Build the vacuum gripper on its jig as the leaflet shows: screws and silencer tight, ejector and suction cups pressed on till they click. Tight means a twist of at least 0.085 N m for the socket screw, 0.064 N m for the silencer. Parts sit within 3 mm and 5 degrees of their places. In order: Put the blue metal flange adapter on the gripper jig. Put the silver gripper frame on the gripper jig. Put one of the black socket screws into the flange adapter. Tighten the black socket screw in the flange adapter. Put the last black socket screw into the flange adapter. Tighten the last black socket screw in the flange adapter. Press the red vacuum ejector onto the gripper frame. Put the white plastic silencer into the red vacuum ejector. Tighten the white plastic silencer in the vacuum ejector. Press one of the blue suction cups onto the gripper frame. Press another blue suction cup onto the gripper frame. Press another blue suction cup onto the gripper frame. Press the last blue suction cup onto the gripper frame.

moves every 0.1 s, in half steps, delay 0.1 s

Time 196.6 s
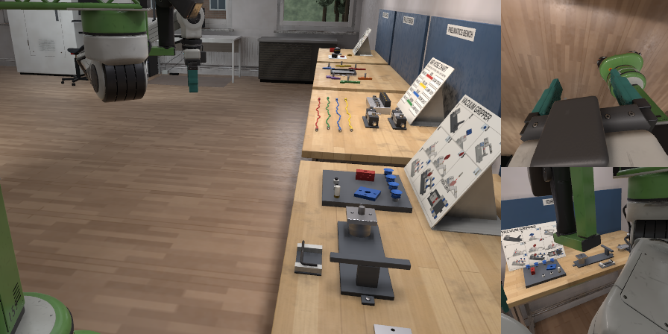C521 R452570617500600500517500401094e381546594

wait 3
Re498496499
Re497494497
R500502500e497490497
Re495492496
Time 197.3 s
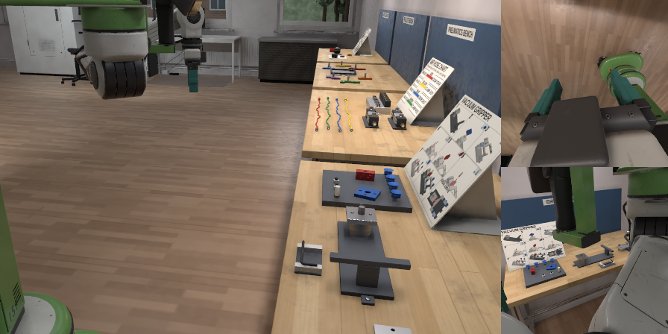C521 R452570617500600500517500401094e381545594

Re495490496
Re494486495
Re494486495
Re495486493
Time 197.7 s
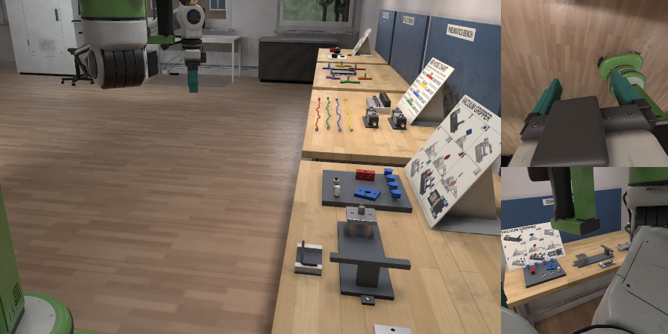C521 R452571617500600500517500401094e380543593

Re495486493
Re495484493
Re495484493
Re495486493
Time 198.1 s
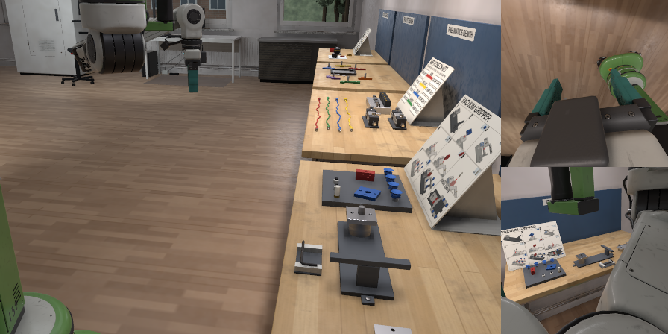C521 R452570618500600500517500401094e379540592

Re497486492
Re497484492
Re497480492
R498498499e497482492
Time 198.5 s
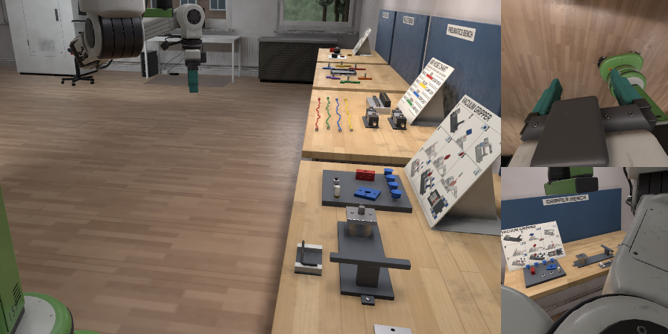C521 R452571617500600500517500401094e379536590

Re497488495
R500498500e498490496
Re501492498
hold
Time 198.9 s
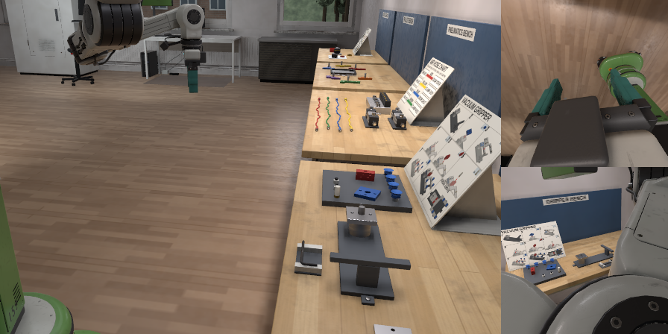C521 R452571617500600500517500401094e378533589

hold
hold
hold
hold
hold
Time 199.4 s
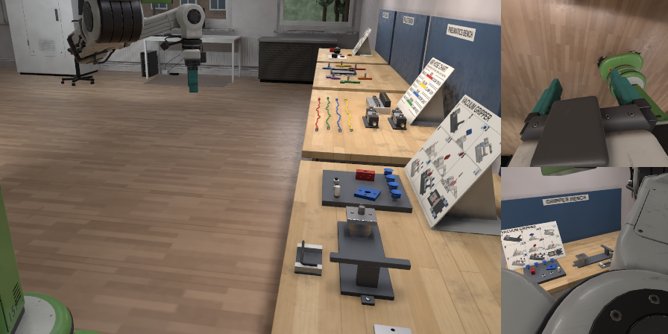C521 R452570617500600500517500401094e378533589

B504500496
B510501491
B517501486
B523501480
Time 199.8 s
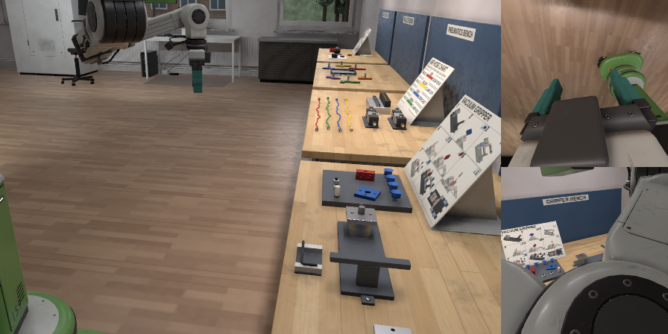C521 R458570616500600500515500401094e381533589

B527501475
B532501471
B536501468
B539501465
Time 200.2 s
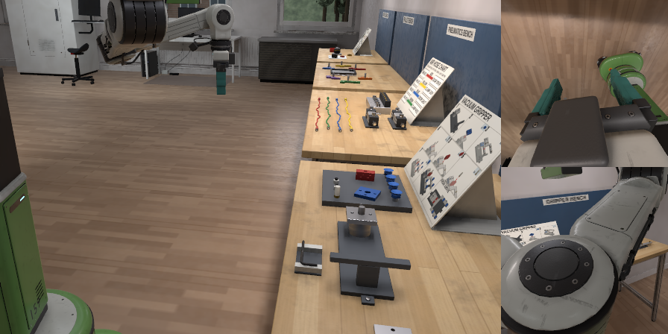C521 R477570610500600500508500400094e400533588

B541501463
B542501463
B541501464
B539501465
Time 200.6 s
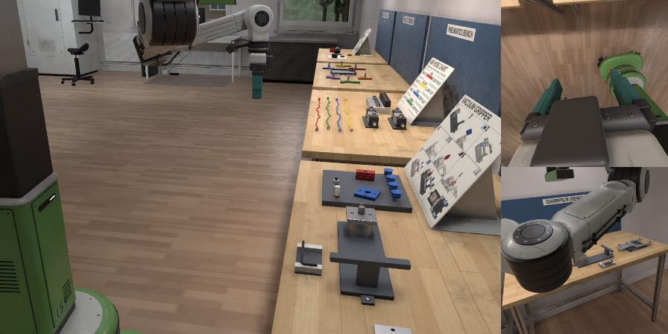C521 R510570595500600500496500400094e428533584

R498498499 B536501468
B532501472
B527501476
B522501480
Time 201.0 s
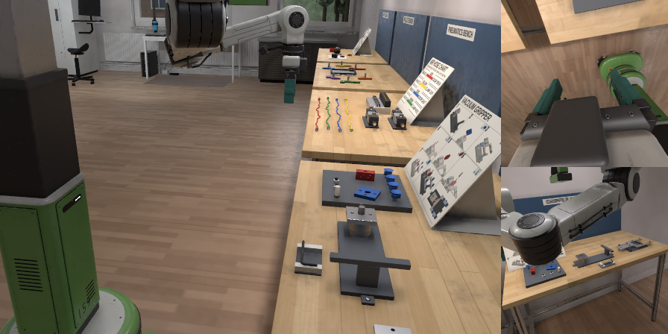C521 R532570583500600500487500401094e452533578

B516501486
B509500492
hold
hold
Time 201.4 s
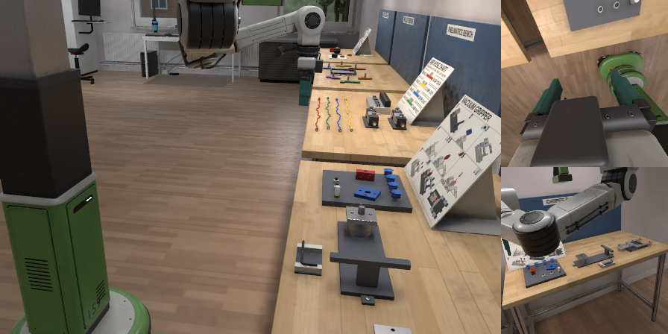C521 R542570575500600500482500402094e463533574

hold
hold
hold
R512508486500504500500e507490504
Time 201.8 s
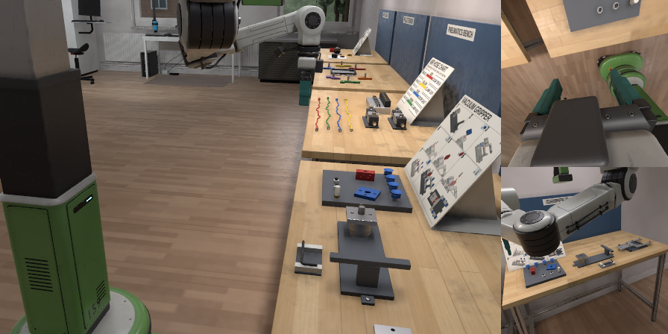C521 R542570575500600500482500402094e463533574

R528518471500508500500e519478509
R541530456500512500500e531464514
R550538446500514500500e543480511
R561544436500516500500
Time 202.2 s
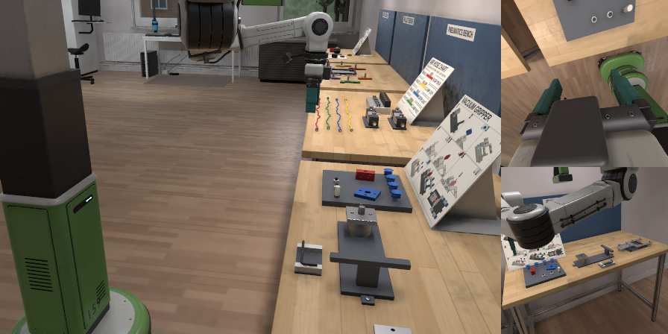C521 R548574570500600500477500403094e466528576

R569550427500516500500
R570554426500516500500
R570554426500516497500
R569554427498516499500
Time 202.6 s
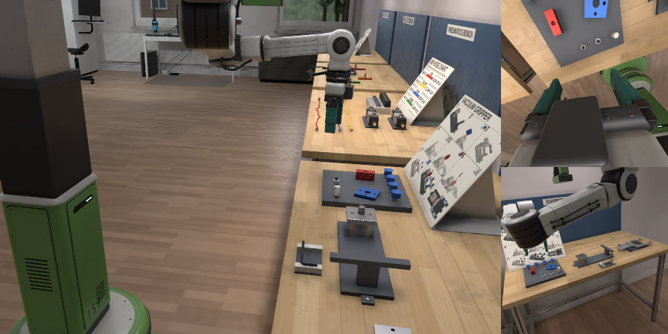C521 R563586553499600500465500406094e482533575

R568556429500516500500
R562554435501516498500e575522478
R554552441501516498500e565520477
R545544454498514499500e554520478
